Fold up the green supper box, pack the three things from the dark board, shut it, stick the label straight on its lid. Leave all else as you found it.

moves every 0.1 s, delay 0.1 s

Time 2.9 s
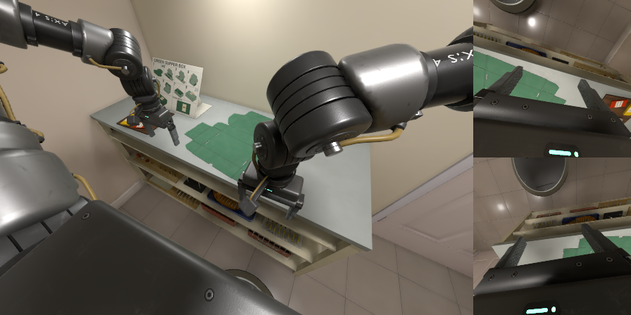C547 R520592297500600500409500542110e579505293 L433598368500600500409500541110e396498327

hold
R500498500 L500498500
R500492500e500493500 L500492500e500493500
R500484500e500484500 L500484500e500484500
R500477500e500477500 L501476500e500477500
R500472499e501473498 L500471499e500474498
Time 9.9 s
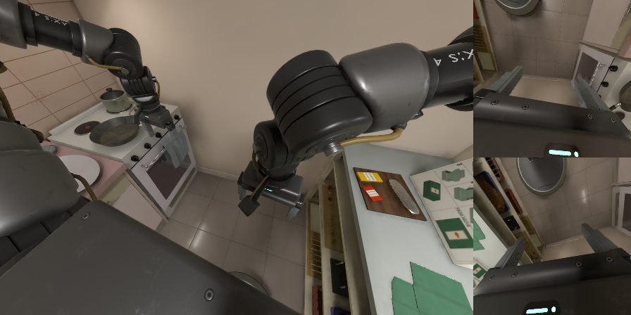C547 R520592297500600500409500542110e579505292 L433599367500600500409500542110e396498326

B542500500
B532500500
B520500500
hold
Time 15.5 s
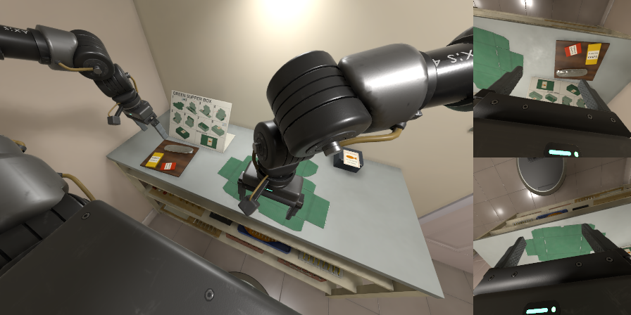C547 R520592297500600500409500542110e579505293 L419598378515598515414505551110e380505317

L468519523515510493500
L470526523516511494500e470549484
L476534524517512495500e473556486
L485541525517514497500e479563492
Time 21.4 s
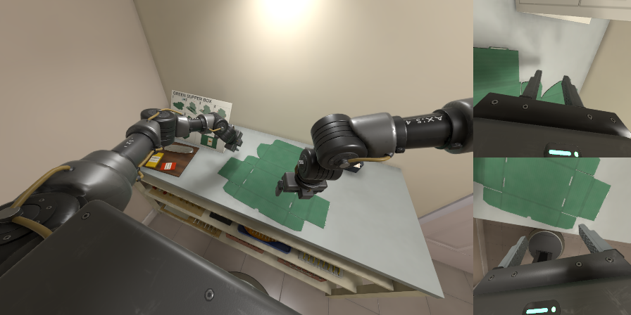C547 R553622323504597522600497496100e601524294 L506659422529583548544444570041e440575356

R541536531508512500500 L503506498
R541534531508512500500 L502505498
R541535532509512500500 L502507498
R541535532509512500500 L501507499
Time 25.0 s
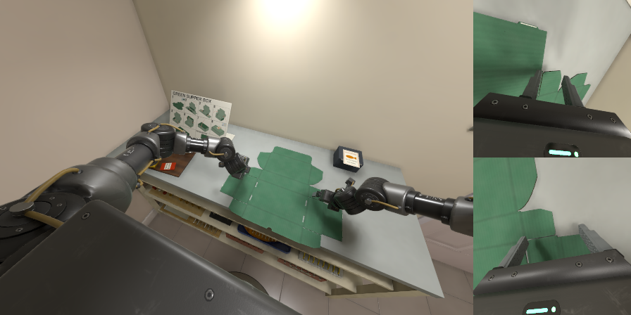C547 R606669342514588546592506461100e632569273 L514666382523583550534445576041e436585352

R465502506492501501500 L509504439498500501500
R465503506492501502500 L509504439498500501500
R465503505492501502500 L509504439498500501500e533519491
R464502506492501502500 L509505437e548510493
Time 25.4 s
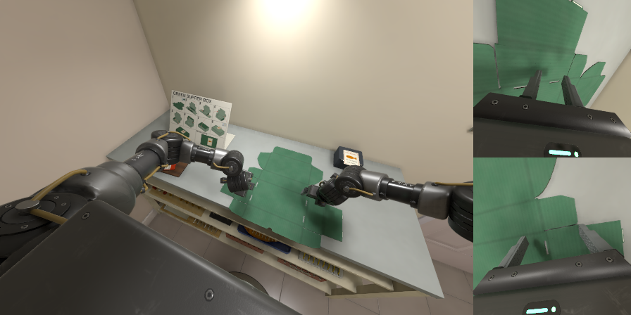C547 R593669345512592537592504460100e622569282 L517668359523584548535446577041e442591349

R463502505492501502500 L510505437498500501500e564498495
R464502506492501502500 L511504437498500501500e585477496
R465503505492500502500 L510504439e603461489
R465502506492500502500 L508504440499500502500e612455474
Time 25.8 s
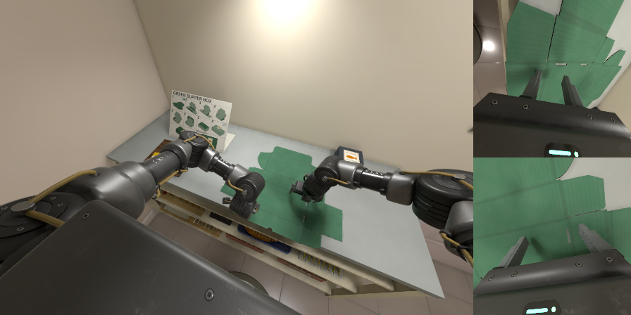C547 R580670347510596527591502459100e611570290 L521669335523586546535448578041e464591347

R467502505493500501500 L506504445499499503500e603464460
R477501503495501501500 L503502464e567478466
L500500484e531490482
Le507496496
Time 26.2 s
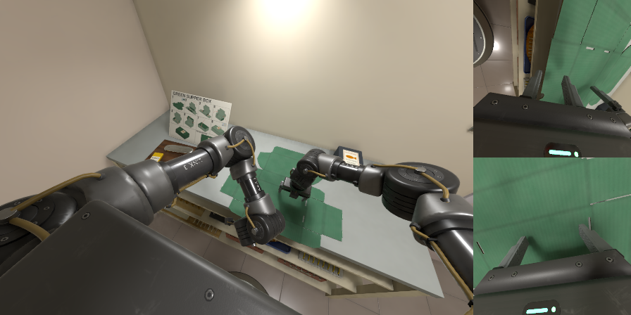C547 R568671349509598519591500458100e597572296 L523671318521586546536450579041e500578337

hold
hold
hold
hold
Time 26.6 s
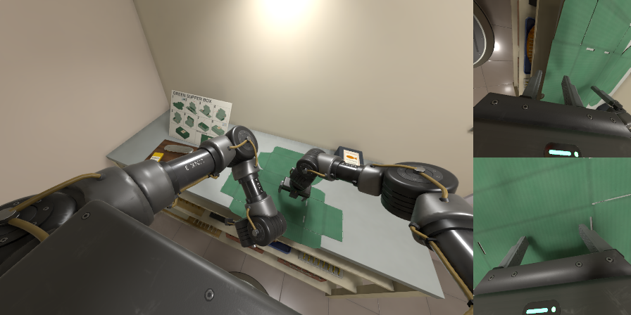C547 R569671348508598518591500458100e597572296 L523670317521587545536450579041e502577335

R501499499
hold
hold
hold
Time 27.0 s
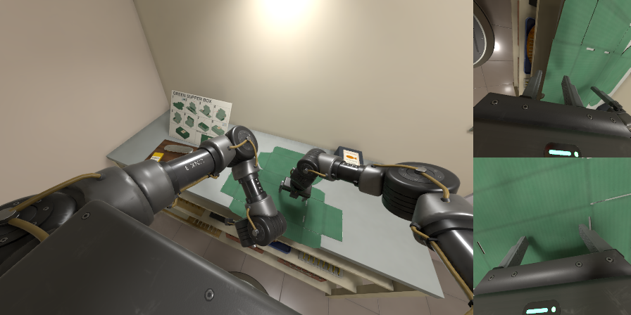C547 R569671348508598519591500458100e598572296 L523670317521587545536450579041e502577335

hold
R500506499 L500507504e499498502
R500512499 L501513508e494502504
R500517500 L502518512e489505507
R500516501 L502516511
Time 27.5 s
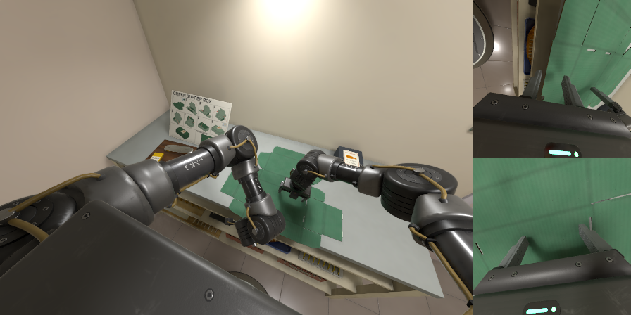C547 R569673348508598519591500458100e597573296 L523673319521587546536450579041e501577336

R499511500 L502507510
L503495508
L504484508e505480504
L504477508e507473505
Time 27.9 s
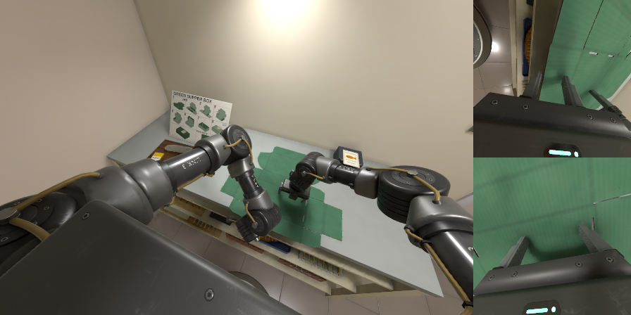C547 R569675349509598519591500458100e597575297 L524675323521587546536450579041e498576340

L506472512e505470505
L508471516e499470508
L511472522
L514473528
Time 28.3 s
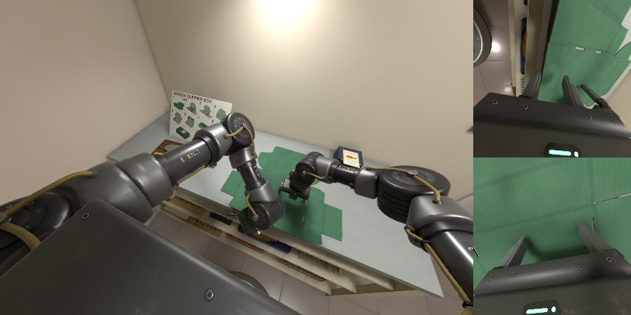C547 R569675349509598519591500458100e597575297 L525665326520587545536451579042e499565342

L516480534
L518488538e475489517
L518498540e474499515
L517508540e479504511
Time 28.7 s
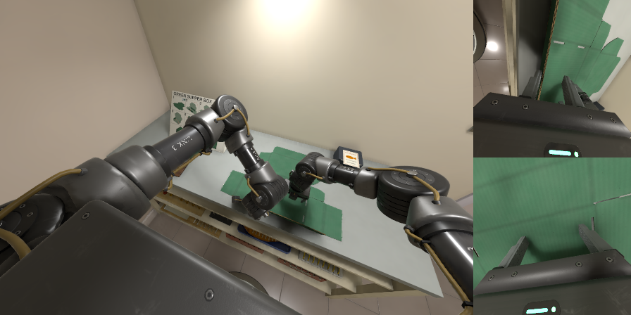C547 R569675349509598519591500458100e596575297 L530659335520587545536451579041e493560347

L515518535
L513523530
L508518519
L503509508
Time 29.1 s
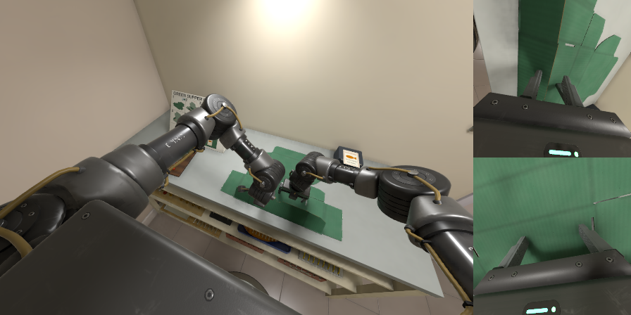C547 R569674349509598519591500458100e597574297 L535662347521587545536450579041e487562350

L496496494
R501508500499499501460 L490487481499499500500
R509494502500499502500 L485488469495500502500e507489498
R521480504502498504500 L484497465490500505495e505494498
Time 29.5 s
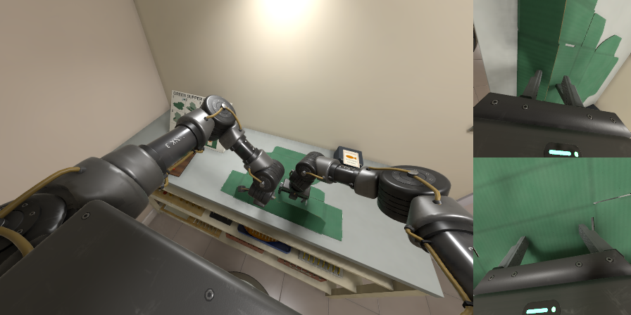C547 R569674349509598519591500458100e596574296 L534661345521587545536451579041e486562350

R539476505505497510500 L485510466488500506500
R550483501507496515500 L488517469488500506460
R558492498508496518500 L492514480492500504500
R559494497508495519500 L497507491
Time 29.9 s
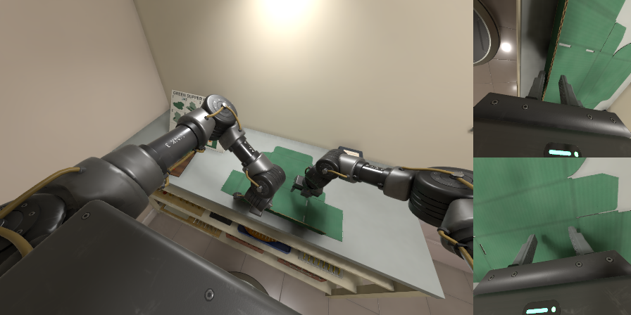C547 R581668350498597524591511461060e612569289 L529663332515593533538464585021e487562348

R559495498508495519500
R555494499508496517500 L499502499
R537495499506497512500
R517498499
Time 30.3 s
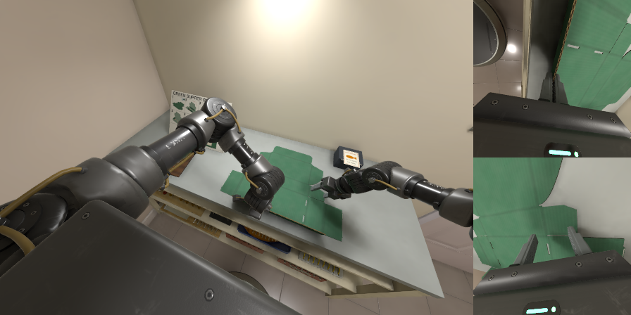C547 R602666349474591533588536468060e631571274 L527664330514594530539467586003e486563349

hold
hold
hold
hold
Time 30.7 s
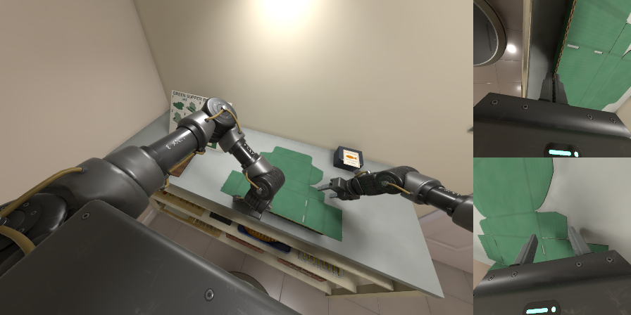C547 R607665349469589535586542471060e633572271 L528664330514594530539467586003e487564348

R499500501
R498501501
hold
hold
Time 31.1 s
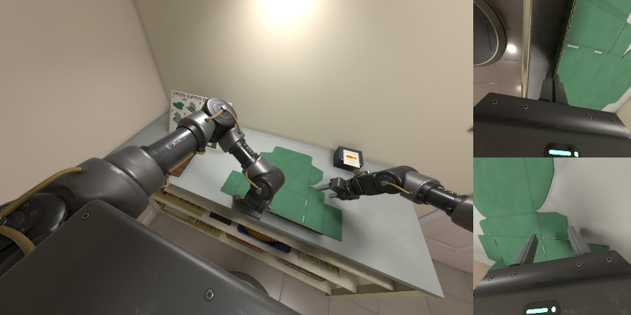C547 R607665349469589534586541471060e633572271 L528664330514594530539467586003e487564349

hold
R498505502 L497496501497500495500
R497511504500501500500 L495492501496500491500
R495515506 L496491502496499491500
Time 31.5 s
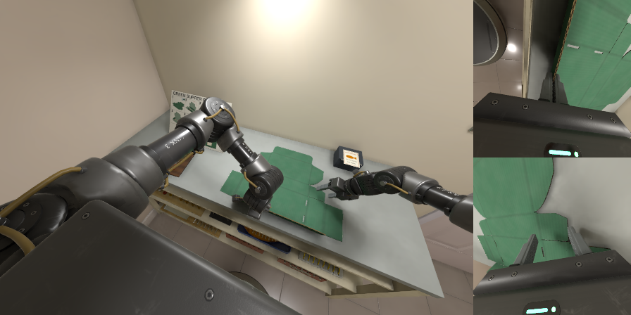C547 R606666349469589534586542471060e632572271 L527664330516594529539467586003e485563349

R494513507
R493506506
R493498505
R490488505e499489505 L502503498500500501500
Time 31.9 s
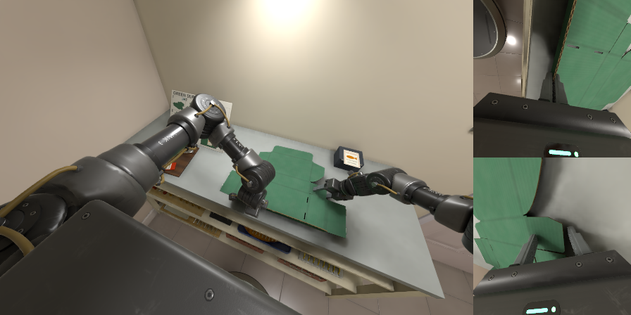C547 R604670351469589535586541470060e630576273 L526662330521594527536467587003e479562352

R486481506500500499500 L502505498501501504500
R482478508499501496500 L502507498502501506500
R479481510497502494500 L504506498503501505500
R479489511495502490500
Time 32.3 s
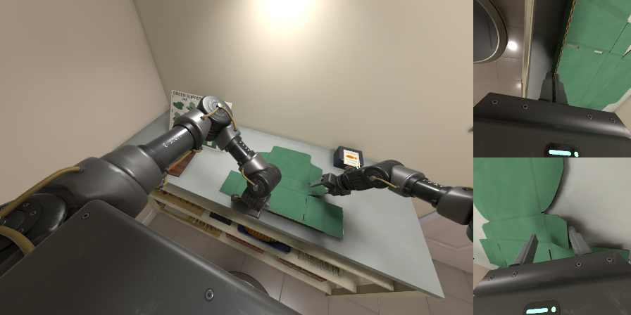C547 R599664354473590534587539469060e629571276 L527664330515595529538468587003e484563350

R481497511493503487480
R488505509491503484500
R494510507490504483500
R503515503490504483500
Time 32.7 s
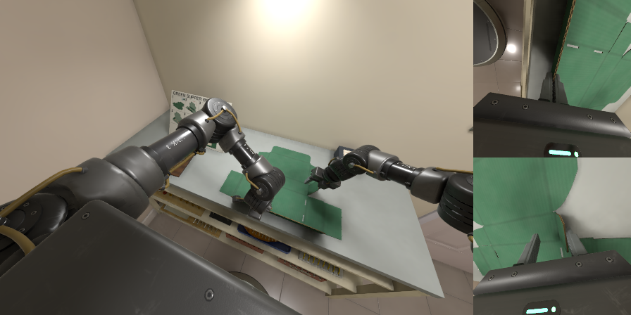C547 R593663358489596526591520463043e618566286 L527664330513594531538467586003e487564348

R508515500490504484500
R508511498493502490500
hold
hold
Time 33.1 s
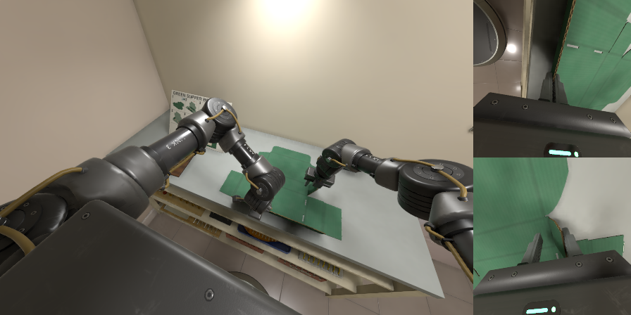C547 R595667358507598516591501458040e603568295 L527664330513594530538467586003e487564348

R501500500500500499460
hold
hold
hold
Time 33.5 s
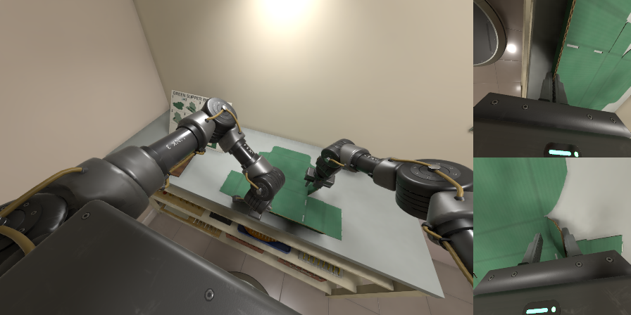C547 R595667358508598516591500458025e602568295 L527664330513594530538467586003e487564348

hold
hold
hold
hold
L500500500499500500540
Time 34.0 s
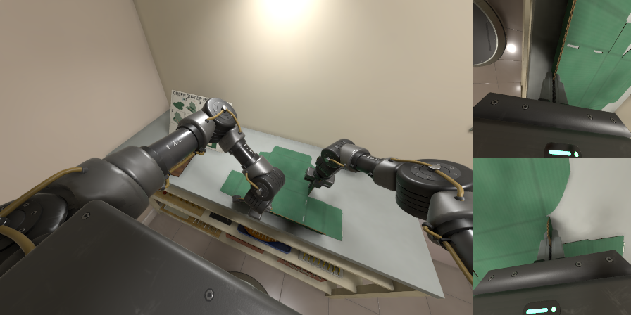C547 R595667358507598516591500459002e602568295 L528664330514594531539466586003e487564348

L500500500499500500540
L500500500499500500540
L499500500500500500540
L500500500500500500540
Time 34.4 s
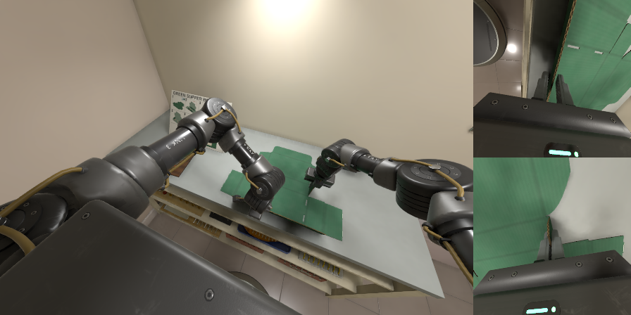C547 R595667358507598516591500458002e602568295 L528664330514594530539467586024e487564348

L500500500500500500529
hold
hold
R499500499502500499500 L498492498500505500500
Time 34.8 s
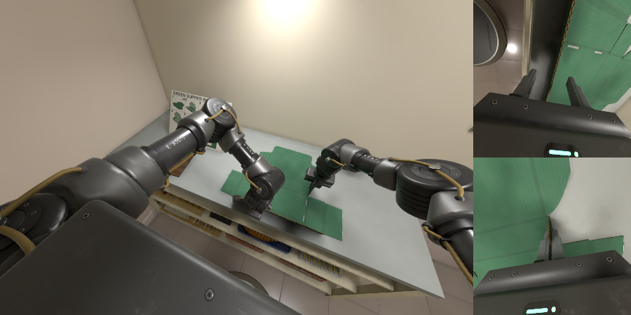C547 R595667358507598516591500458002e602568295 L527664330514594530539467586060e487564348

R499499498507500497500 L496478496501512500500
R498498497511500495500 L493470499503518500500e489473509
R497497496513500494500 L490474507504521500500e479476510
R497497496513500495500 L488484518505521500500e467483516
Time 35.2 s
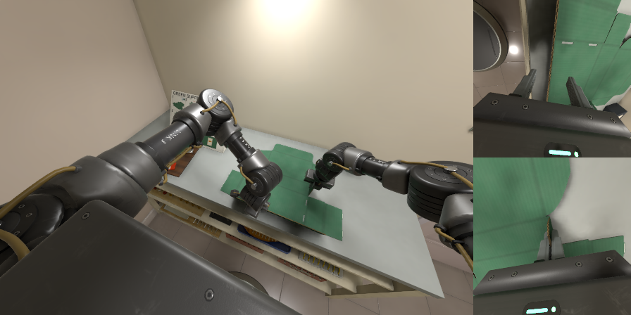C547 R595667358512596525591500458002e607567293 L526657329519594530552465578060e485558350

R497498496513500495500 L486493527505521499500e453492518
R497498497513500494500 L486497532505521499500
R497498497514500494500 L485498533505521499500
R497498496514500494500 L485498533506521499500
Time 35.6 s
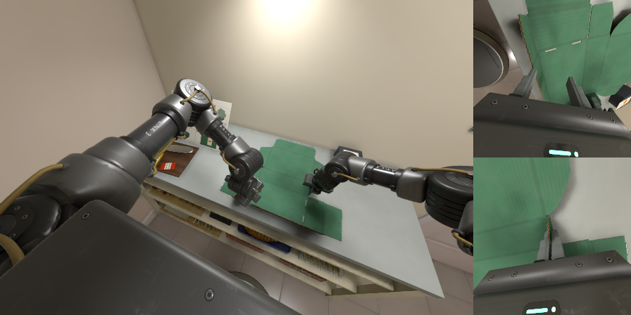C547 R594665356518590539591500458002e613567289 L521654339527592529571460559060e469554356

R498498495514500494500 L485498532506521499500
R498498495514500494500 L486498532506521499500
R498499495514500494500 L487498532506521498500e442506500
R498499495514500494500 L486498531506521498500e443509497
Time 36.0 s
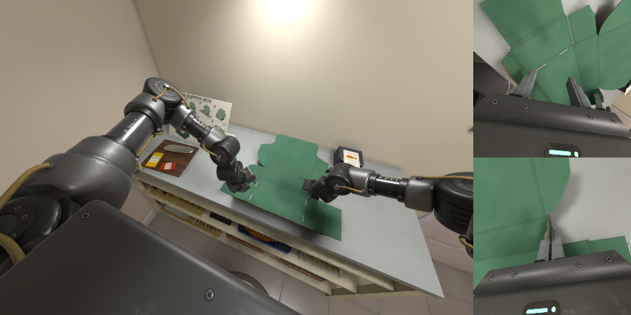C547 R593664354524581554591500458002e617568287 L515653351536589528583456535060e447554359

R497499495513500494500 L486498531506521499500e452507495
R498500495513500494500 L488499531506521499500e462502495
R498500496513500494500 L492502531507521499500
R498500495514500493500 L497506530508520498500
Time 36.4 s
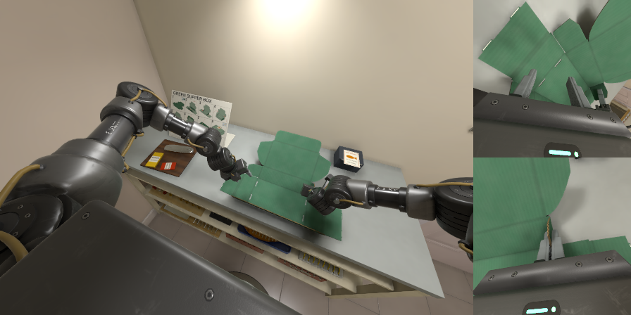C547 R592663352531567567591501458002e618571285 L510652364545586523588453504060e427556357

R498501495514500493500 L504511528509520498500
R498501495514500494500 L509515527509519498500
R498501495513499494500 L513518526510519498500e506519499
R499501496510500495500 L516519526511519497500e507524498
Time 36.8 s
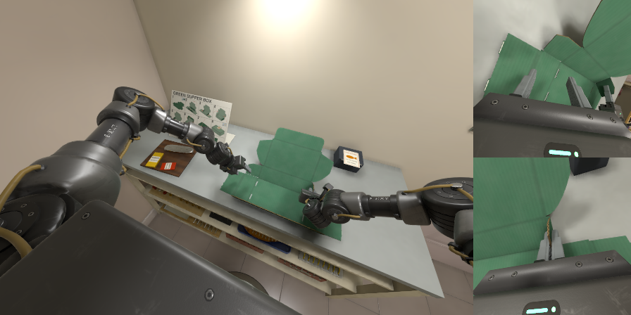C547 R591662350535552578591501458002e614572288 L513657375553582520584452477060e426561357

R499501498 L517520525511519497500
R500501500502500498500 L517520526511518497500
L517519525511518498500
L514515520509515498500
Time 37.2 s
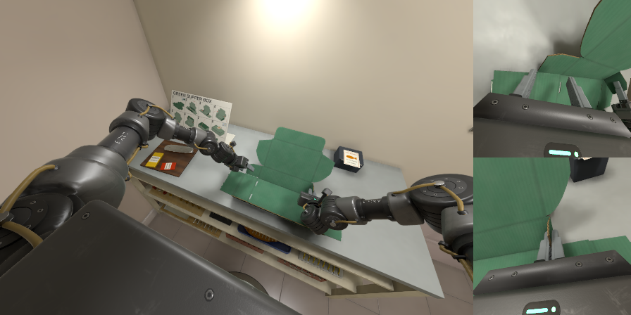C547 R591662349537548580591500458002e612573289 L518664383560578518575453453060e430568356

L507508511
hold
L500500500
hold
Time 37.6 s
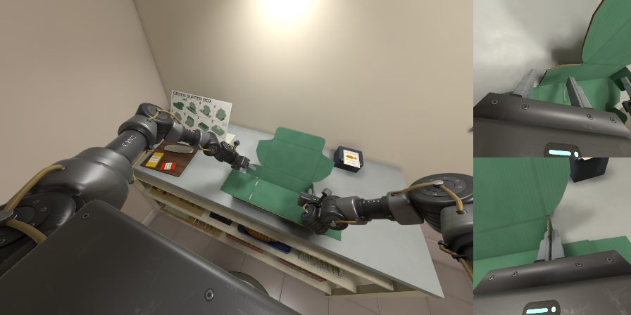C547 R591662349536547580591500458002e612573289 L521667387562576516569456443060e435572356

L502500499
L508497496499500502500
L514493491498500505500
L514488485496498510500
